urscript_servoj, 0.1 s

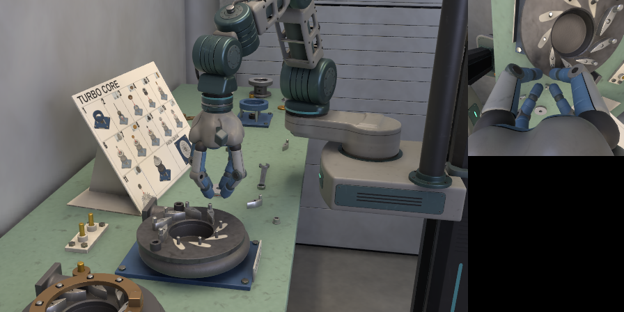R joints 11 -79 23 97 0 60 96, 374 341 120, 1 0 -100, 88 -47 0, 25, tips 0 -22 158, 22 0 157, 0 22 157, -21 0 157. Torso joints 573. Base. Camera 160 1299 555, 17 -92 -35, -98 -19 1
servoj([0.1918, -1.3822, 0.3935, 1.6971, 0.0081, 1.0444, 1.6738])
rq_move(215)
set_thumb([0.000, -0.022, 0.158])
set_index([0.022, 0.000, 0.157])
set_middle([0.000, 0.022, 0.157])
set_ring([-0.021, 0.000, 0.157])
set_torso([0.573])
set_base([0.000, 0.000, 0.0000])

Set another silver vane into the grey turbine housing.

servoj([0.3199, -1.4700, 0.2528, 1.8946, 0.0078, 0.9925, 1.8070])
set_index([0.021, 0.000, 0.157])
set_middle([0.000, 0.022, 0.158])
set_ring([-0.023, 0.000, 0.158])
set_base([0.000, 0.000, -0.0002])
